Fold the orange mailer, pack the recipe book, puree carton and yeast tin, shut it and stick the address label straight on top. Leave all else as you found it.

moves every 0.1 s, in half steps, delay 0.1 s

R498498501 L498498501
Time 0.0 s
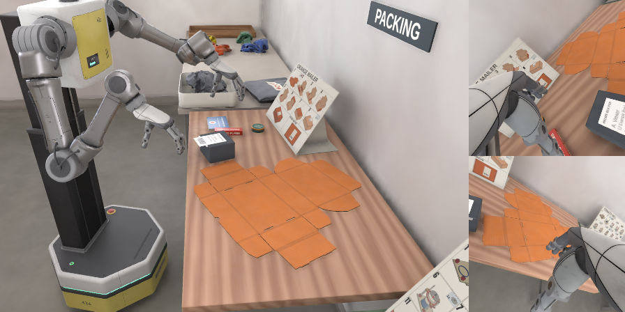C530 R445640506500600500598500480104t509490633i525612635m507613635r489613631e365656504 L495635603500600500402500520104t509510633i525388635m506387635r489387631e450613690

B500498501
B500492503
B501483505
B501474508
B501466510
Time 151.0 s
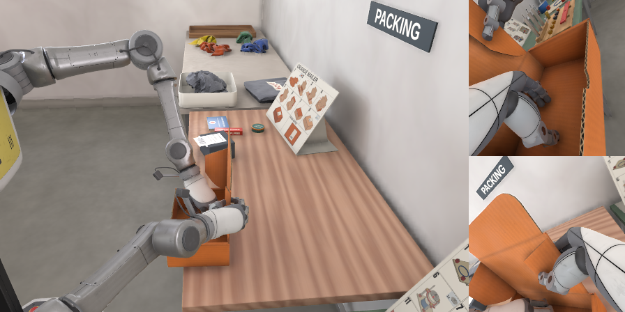C530 R497647440497538593600502503006t517540632i524562633m507562634r489568631e411632330 L478684464506600503437502577055t513484634i525412636m507413635r489412631e433572536

R504502503t498519493i499489497m499494498r500498500 L522498501t501494500
R510502502t498520492i499489496r500498500 L525496502499498498500i499502500
R521500503t498521492i498488496m500493498 L529496504t500500499i498507500
R536502505t498523491i498487495m500492497r500498500 L537498504t500503500i498508500
R543502506t498524490i498486495m500491496r500498499 L543498506t499505500
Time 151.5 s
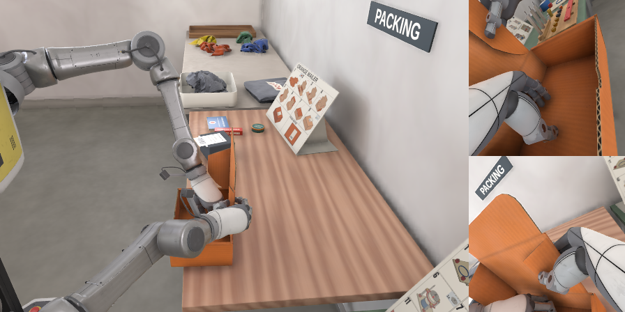C530 R501647440496537593600503503005t517540633i524561634m506562634r489565631e415630331 L485683464506600503436501577050t514477634i525410636m507413635r489413631e433573535

R537502504t498525489i498485494m500490496r500497499 L537498504t499507500
R523502502t498527488i497484494 L526498503t499507500
R509500500t498528487m499490495 L512500501t499506500
Rt499529486i497483493m499490495r500499500 Lt499505500r499498500
R498502501t499531486i497482493m499489495
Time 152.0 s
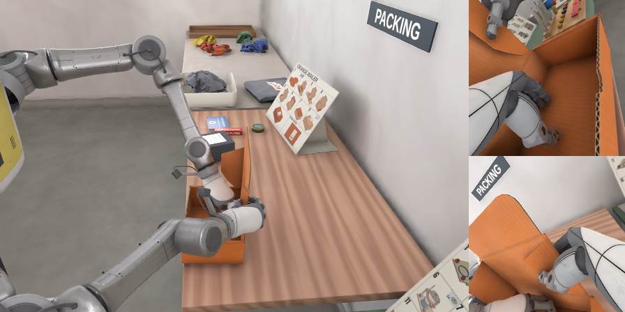C530 R508647441496537593600503503004t517540633i524561635m507561635r489562630e419626333 L492683465506600503436502577055t513484634i524413636m507413635r489414631e434575535

Rt499532485i497482492r500499500
Rt498531485
R496502502499502503500t497527488i499485493m499490495
R494502501499504503500t498516494i500491496m499494497 Lr499499499
R490502502499504503500t500503500i500499500m500499500
R489500501499504503500t500499500i499501500m500501500r500501500 Lt500499500
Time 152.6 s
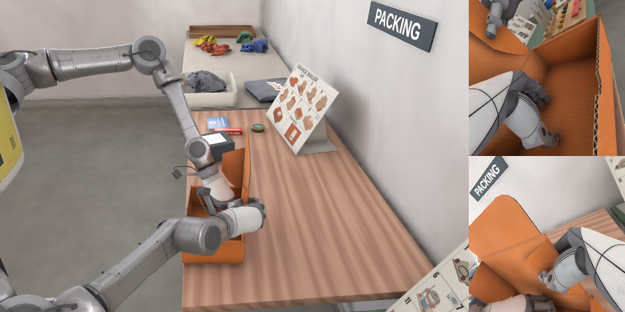C530 R508647441497538593600503501005t517540633i524561635m507561635r489562630e418628334 L492683465506600503436502577058t512487634i524413636m507413635r489413631e434575535

R489500501 Lt500498500
R491500500t500501499
R494500496 Lr500499501
R493498494t500498499i500503500m500503499r500503500
R492498493t499494500i500509501m500508500r500508500 Lr501500501
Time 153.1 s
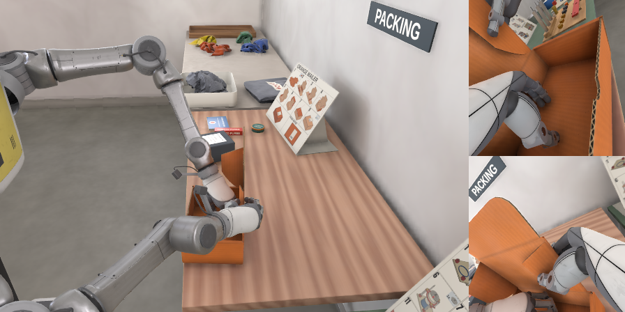C530 R506647441499538593600505500009t516537634i523562635m507563635r489563630e416630333 L492683465506600503436502577056t513486634i524413636m507413635r488412631e434576535

R492498493t499497500i501506501m500506500r500507500 Lr501501500
R492498493500498500500t499495500i501507500m500507500r500507501
R492498493500496500500t499496500i501503500m500502500r500504501
R493498490500494500500t499492500i501505500m499504500r500507501
R492498488498492501500t499495500i501502500m499501500r500504500
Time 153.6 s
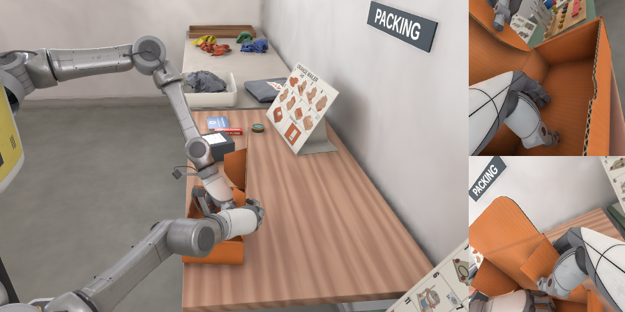C530 R505647439497538593600505501027t515529634i524572635m507572635r489573631e415628331 L492683465506600503436502577056t513486634i524413636m507413635r489412631e434575535

R494498487497494499500t499493500i501504500m499504500r500506500
R494498487497494499500m500503500r500503500 L496496502t500501500i500499500m500499500r500499500
R491500486500492500500t499494500i500505500m500506500r500506500 L496492500
R492502484498490501500t499497500i500503500m500503500r500503500 L491472500
R490512478497490499500t499495500i500505500m500505500r500506500 L483436501
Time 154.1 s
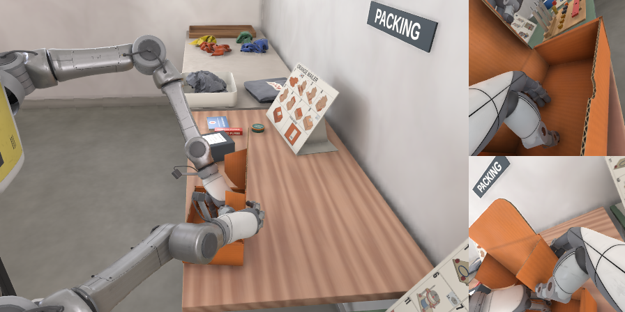C530 R503647435492539592600505507042t513519634i525578636m506578635r489580631e417619327 L491683465506600503436502577057t513486634i525412636m507413635r489411631e434575535

R488518475495488498500t500497500m500503500r500503500 L477404502m500499500
R492522468495486498500i500506500m500506500r500506500e552362517 L473398504
R499520461493486499500t500498500i500505500m500505500r500505500e552360531 L470404507500498500500t500501500i500499500r500499500
R499514450494490501500t500499500r500503500 L455422528501492502500t500502500i500498500m500498500r500498500
R487508444t500501500i500501500m500501500r500499500 L436438548501486502500t500501500i500499500m500499500r500499500
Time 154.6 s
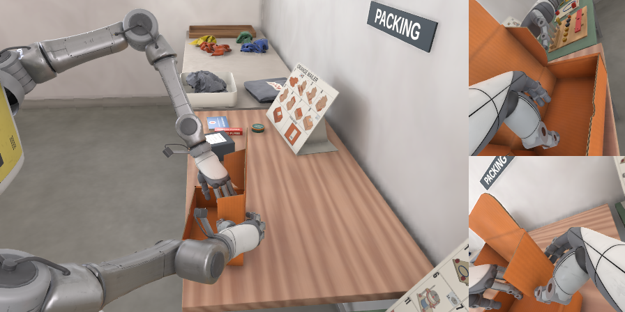C530 R502652427483541589598504517054t513515634i525585636m506585635r488588631e425593327 L486663465507600503435502576058t512487634i525412636m507412635r489411631e429554536

R476500439489502501500t500499500i500502500m500502500r500500501 L418458565500482500500t500503500i500497500m500497500r500497500e452434540
R469492439478510499500t500499500i500501500m500501500r500499500 L411470573498478501500t500501500i500499500m500499500r500499500
R469492453467514500500t500497500i500503500m500503500r500502500 L417480583499476503500t499504500i500496500m500496500r500497500
R469490468463514502500t500499500i500501500m500501500r500501500 L429486593501474502500t500501500i500499500m500499500r500499500e442482574
R473492480463514502500t500497500i500503500m500503500r500503500 L447496604501474502500t499504500i500496500m500496500r500496500e436508594
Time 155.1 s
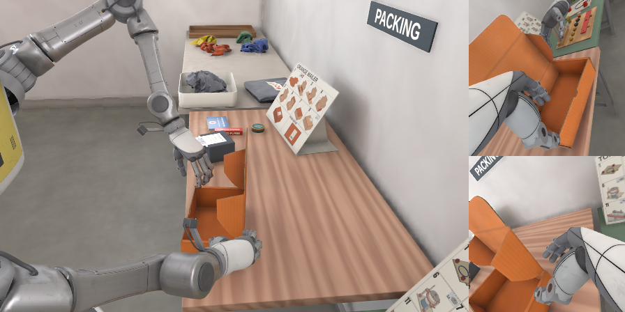C530 R498652412486554583599507513058t513514634i525588636m506588635r488588631e417586317 L467652481506600503424503565064t512489634i525409636m507409635r489408631e416537548

R477490484462516500500t500499500i500501500m500501500r500501500 L463504615501476502500t500502500i500499500m500499500r500498500e430526601
R479488488464516499500t499497500i500503500m500503500r500503500 L478506618501476502500t499504500i500496500m500496500r500496500e429530593
R479488488464516499500t500499500i500501500m500501500r500501500 L485506618501476502500t500502500i500498500m500499500r500499500e425530584
R476490487464516499500t499497500i500503500m500504500r500504500 L487506619500476500500t499504500i500496500m500496500r500496500e424528573
R475490485462514500500t500499500i500501500m500501500r500501500 L486506617500478500500t500502500i500498500m499498500r500498500e422526565
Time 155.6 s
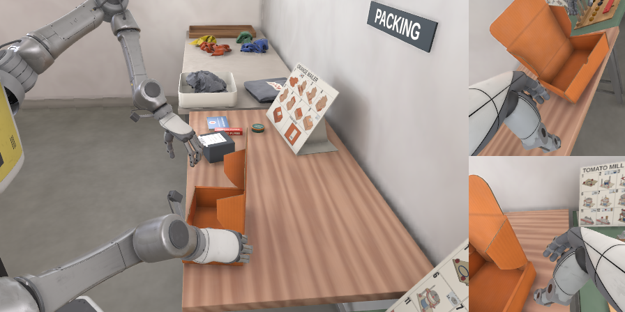C530 R493651406496578563600509496064t512511634i525591636m506591635r488592631e409592311 L459652509504600504411502546073t511493634i525405636m507405635r489404631e397542572

R474490483462512500500t499496500i500504500m500504500r500504500 L486506617502478499500t499504500i500496500m499496500r500496500e423528558
R473490484462510500500t500499500i500501500m500501500r500501500 L486506617502476499500t500502500i500498500m500498500r500498500e421532553
R466494480462504498500t499496500i500504500m500504500r500504500 L488506616500476500500t499504499i500496499m500496500r500496500e419538549
R465494477462498498500t500499500i500501500m500501500r500501500 L488506616501476502500i500498499r500498500e424534540
R460492472464490495500t499496500i500504500m500504500r500504500 L488506616501476502500t499504500i500496500m500496500r500496500e429532533
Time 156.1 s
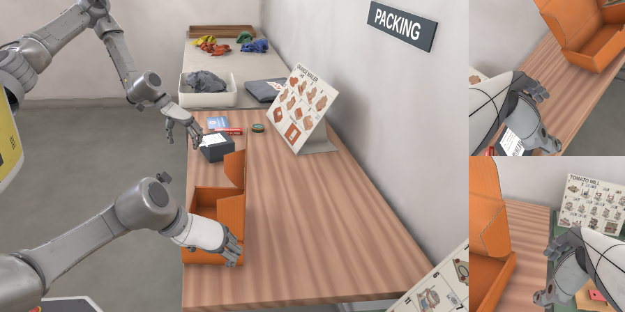C530 R485649400503595531599503483072t511507634i525595636m506595635r488596632e412584313 L456654542503600504403502525082t511498634i525400635m506400635r489399631e371552590

R459492469469484495500t500499500i500501500m500501500r500501500 L487504614502476499500t500501500i500499500m500499500r500499500e433532527
R458494467476474496500t499495500i500504500m500504500r500504500 L487504614502476499500t500503500i500497500m500497500r500497500e440528522
R460496470482466495500t500498500i499501500m500501500r500501500 L487504614502478499500t500501500i500499500m500499500r500499500e450526517
R461496470489462494500t499495500i499504500m500504500r500504500 L487506614500476500500t499504500i500496500m500496500r500496500e458520513
R464496470494462496500t500498500i500502500m500502500r500502500 L486506615502476499500t500501500i500499500m500499500r500499500e468516508
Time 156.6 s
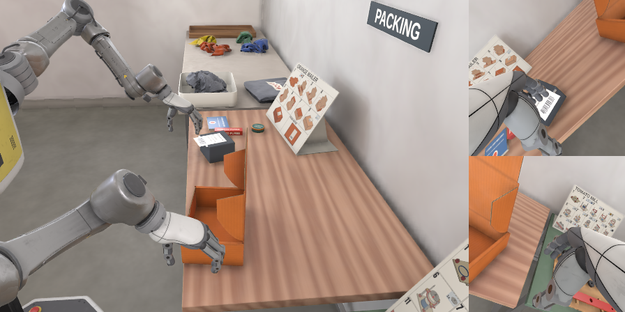C530 R477647392504599511600496500080t511503634i525599636m506599635r488599632e407580309 L454656569502600505400502507089t510502634i525396635m506396635r489396632e358558595

R464498470495462498500t499496500i500505500m500505500r500505500 L487504614502476499500t500503500i500497500m500496500r500497500e476510505
R467496471496462495500t500499500i500502500m500502500r500502500 L488504616502476499500t500501500i500499500m500499500r500499500e484508503
R467496471496460495500t499496500i500505500m500505500r500505500 L488504616500476500500t499504500i500496500m500496500r500495500
R467496471496460497500t500498500i500502500m500502500r500502500 L487504614502476499500t500501500i500499500m500499500r500499500
R465496472496462497500t499495500i500504500m500505500r500505500 L487504614502478499500t499503500i500497500m500496500r500496500
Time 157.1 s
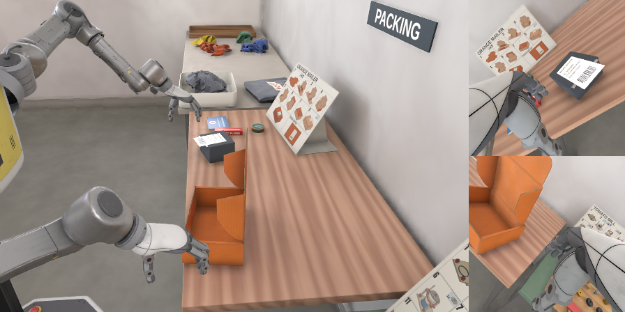C530 R467647384506600507592492538091t510498634i525605636m507604636r488605632e391572300 L451658602501600504401501483099t509506634i525391635m506392635r489391632e350560597

R465494472496462495500t500498500m500502500r500502500 L489504613502478499500t500501500i500499500m500499500r500499500
R471496476496468497500t499495500i500504500m500505500r500505500 L490502597502480499500t500503499i500497499m500496500r500496500
R477496480497476499500t499495499i500505499m500506500r500505500 L491500575502484499500
R485498487499486498500m500505500 L494500545503490501500
Li500499500
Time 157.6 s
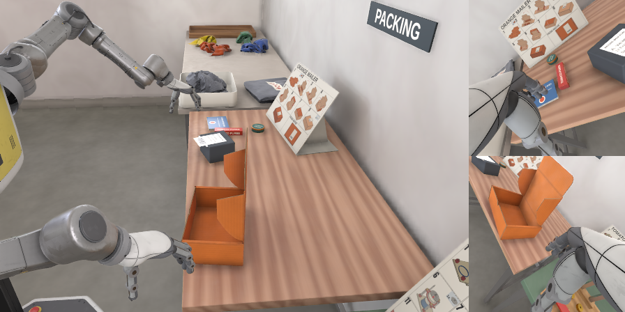C530 R461646379507600505579492561102t509492633i525611635m507610636r488611632e383567298 L448659626500600505405502468104t509509633i525388635m506388635r489387632e352561597

R497500499500498500500 Lt500501500
L499496498500500500500
hold
hold
hold
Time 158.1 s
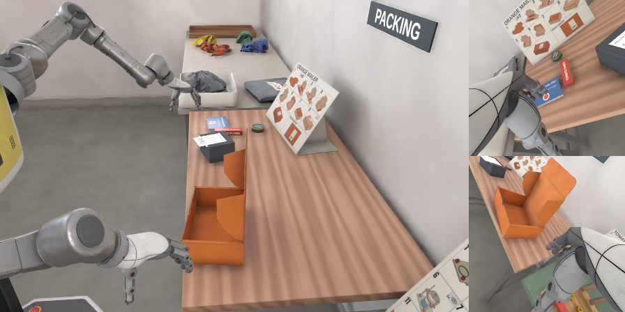C530 R460646378507600505577491563104t509490633i525613635m507613636r488613632e382566298 L448659628500600505406501466104t509510633i525387635m506387635r489387632e353561597

hold
L496496497
R494498496 L494494496
hold
hold
hold
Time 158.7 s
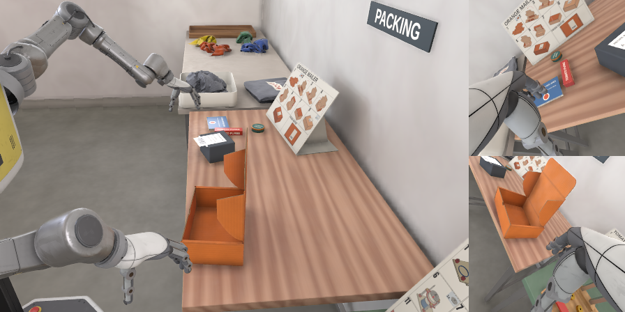C530 R459646378507600505577491563104t509490633i525613635m507613636r488613632e382566298 L448659628500600505406501466104t509510633i525387635m506387635r489387632e352561597

hold
B500502499
B500510495
B500523487
B500537478
B501550471
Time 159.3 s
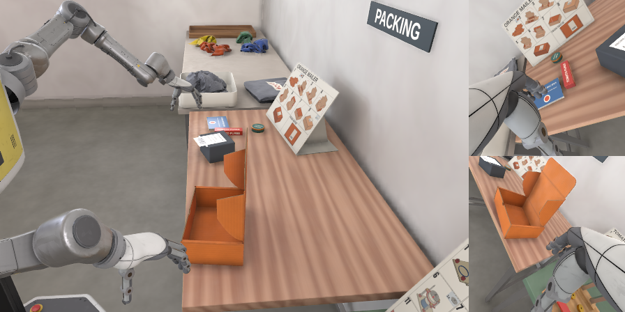C530 R458646380507600506579491561104t509490633i525613635m507613636r488613632e376566304 L452658630500600506405502469104t509510633i525387635m506387635r489387632e357561604

B501558467
B502563465
B502562464
B502558466
B501550471
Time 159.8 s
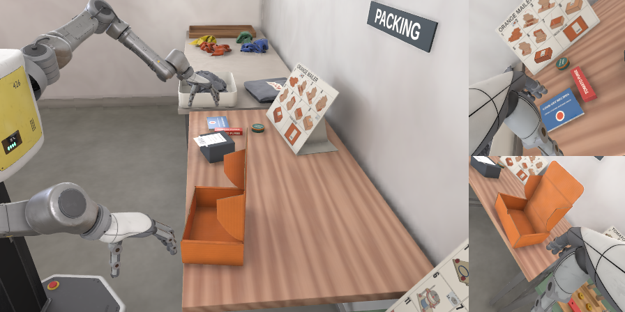C530 R449645394508600504585491553104t509490633i525613635m507613636r488613632e362566324 L470659644500600505402501479104t509510633i525387635m506387635r489387632e372561625

R497500495 B500539478
B500525486
hold
hold
hold
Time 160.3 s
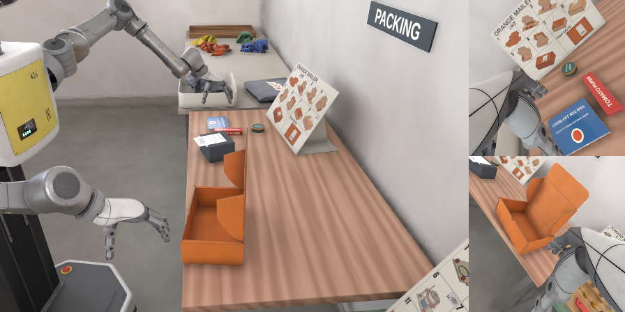C530 R445645403508600503588491547104t509490633i525613635m507613636r488613632e352566339 L483659650500600505401501486104t509510633i525387635m506387635r489387632e383561639

hold
hold
hold
hold
hold
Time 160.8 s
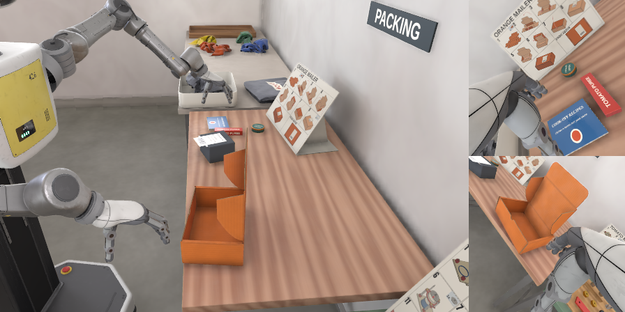C530 R445646403508600504588491547104t509490633i525613635m507613636r488613632e352566339 L483659650501600505401501486104t509510633i525387635m506387635r489387632e383561638

hold
L500528496
L500562496
L500584496500502500500
L500582496
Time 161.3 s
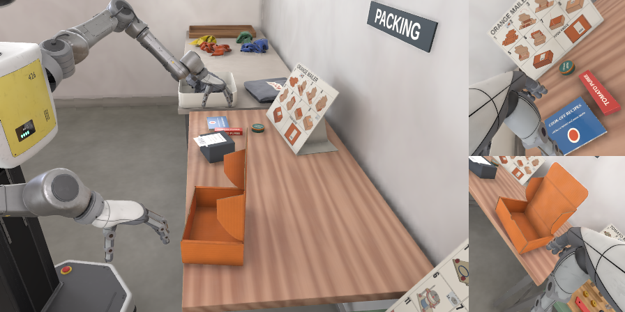C530 R445646402508600504588491546104t509490633i525613635m507613636r488613632e352566339 L483665649500600505401501486104t509510633i525387635m506387635r489387632e386564638

L498576496
L498564496
L498546496
L499530498
L499512498
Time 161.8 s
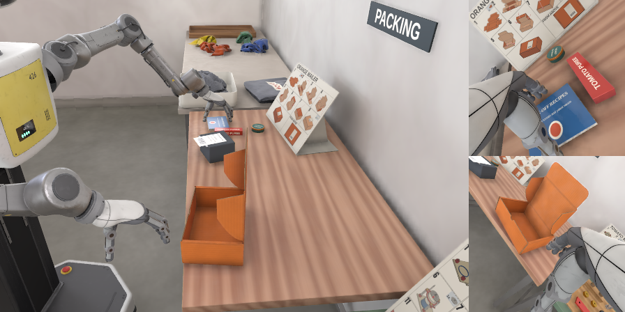C530 R445646403508600504588491547104t509490633i525613635m507613636r488613632e352566339 L484683648500600505401501486104t509510633i525387635m506387635r489387632e390578639

L499502498
hold
Lt501495501i500503501m500502500r500502500
Lt501492501i500507501m500505500r500505500
Lt502489501i500510501m500509500r500508500
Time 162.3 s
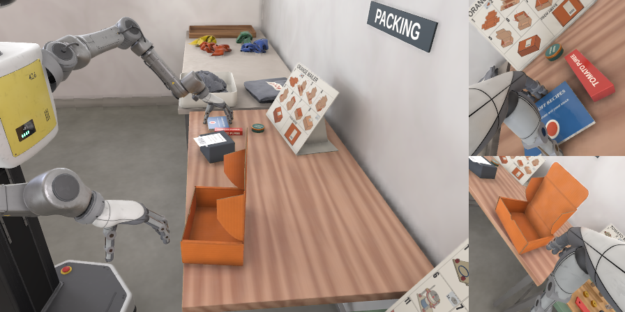C530 R445646403508600504588491547104t509490633i525613635m507613636r488613632e352566339 L484685649501600505401502486103t509508633i525389635m506388635r489388632e389581639

Lt501495500i500510500m500511500r500510500
Li499500500m500501500r500505500
Lt500487502i499503501m500499500r500501500
Lt501478502i499508502m500501501r500501500
Lt501476502i500511502m500504501r500502500
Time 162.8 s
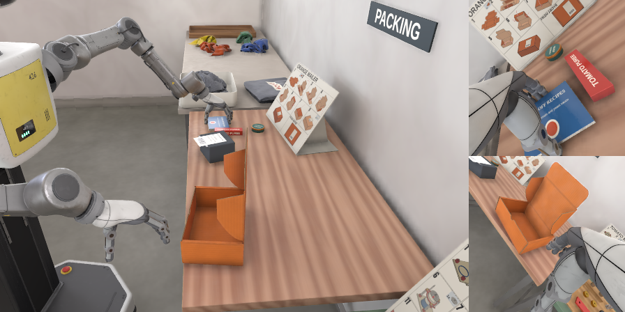C530 R445646403508600504588491547104t509490633i525613635m507613636r488613632e352566339 L484685648501600505401502486093t510503634i525394636m506393635r488394631e389581639

Lt501476501i500513502m500507501
Lt500477500i499514501r500504501
Lt500477500m500507500
L497500499t500477500
Lt500477501i499513502
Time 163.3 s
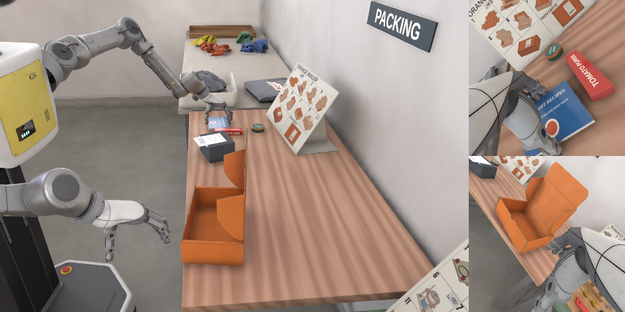C530 R445646403508600504588491547104t509490633i525613635m507613636r488613632e353566339 L484685648501600505401501486091t510501634i525394635m506393635r489394632e390580639

L497496499t500477501r500503500
L497474499500502500500t500477500
L497446499t500477501
L499412498501502497500t500477501
L497394493t499477501r500504501
L494398468500504500500t499477501
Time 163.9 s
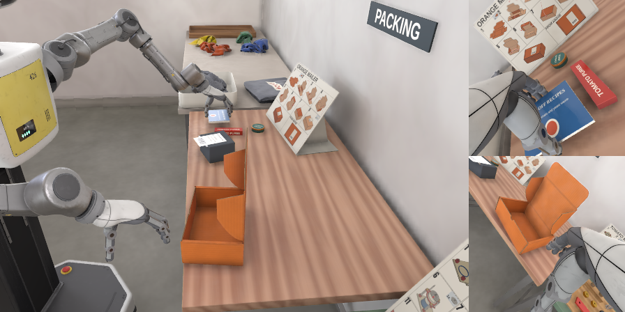C530 R445646403508600504588491547104t509490633i525613635m507613636r488613632e352566339 L484673648502600506401502488091t510501634i525394636m506393635r488394631e388573639

L491418438t499477501
L491450409501504502500t499477500r500503500
L490478394501504502500t499477500
L488494386500504500500t499477500
L488498384498504501500t499477501i500514502
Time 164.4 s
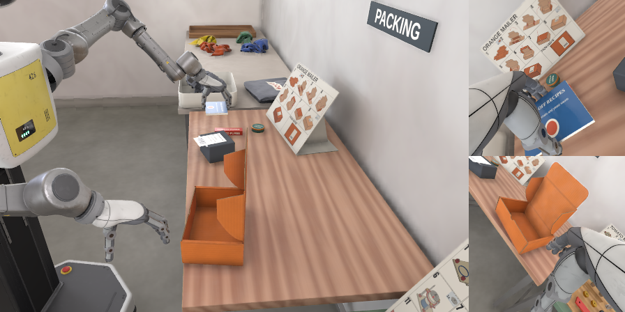C530 R445646403508600504588491547104t509490633i525613635m507613636r488613632e353566339 L482659629501600506400502491091t510501634i525394636m506393635r488394631e382562639

L488498384498504501500t499477501r501504501
L488498384498504501500t499477501e532506492
L488498386500504500500t499477501e539504488
L490496385500504500500t499477500r500503500e546506485
L490498385t499477500r500502500e551510482
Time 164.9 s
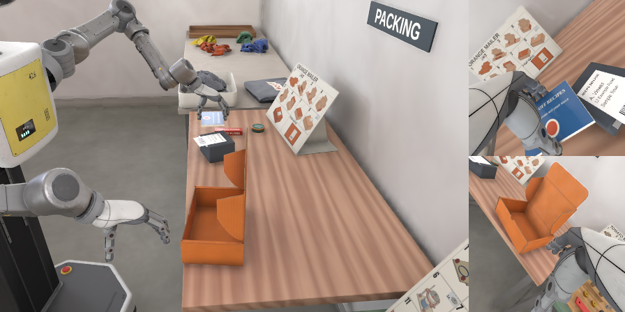C530 R445646403508600504588491546104t509490633i525613635m507613636r488613632e353566339 L479658600502600506400502494091t510502634i526395636m507394635r489394632e387563638

L488498386498504501500t499477500e556512478
L488498386t499477501i499513502r500503500e562514473
L488498386500504500500t499477501e569516468
L488498386500504500500t499477501e572518464
L488498386498504501500t499477500r500504501e573518459
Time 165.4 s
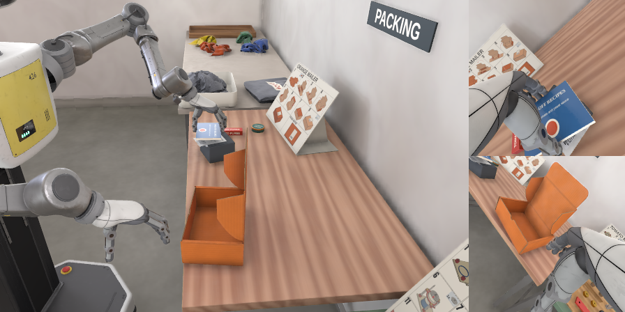C530 R445646403508600504588491547104t509490633i525613635m507613636r488613632e352566339 L477658571502600506400502497091t510501634i525394636m507394635r489394631e401566632

L488498386498504501500t499477500e576520451
L488498386500504500500t499477500e582518439
L488496386500504500500t498477501r500503500e581518433
L488496386500504500500t498477501e580520425
L488498386500504500500t498477501e578518417
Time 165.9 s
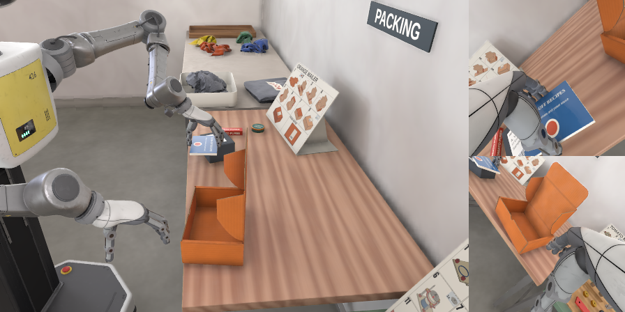C530 R445646402508600504588491546104t509490633i525613635m507613636r488613632e352566339 L474658541502600505400502500091t510501634i525394636m507394635r489394631e421571618

L488498389500504500500t498477500r500504501e574516412
L489496388t498477500e569514408
L489498388497504499500t498477500e561518405
L489498388t498477500r500503500e556514398
L491496387500504500500t498477501e552510394
